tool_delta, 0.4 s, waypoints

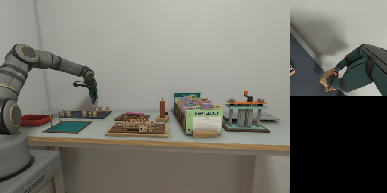R -336 213 994, 1 100 0, 3 0 100, 5, tips 12 27 105, 13 53 105, 6 36 54. Base. Camera 292, 0 18 98, 100 2 0

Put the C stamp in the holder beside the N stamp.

R427417494500500502495t500508498i501492498m500501499 B500500500
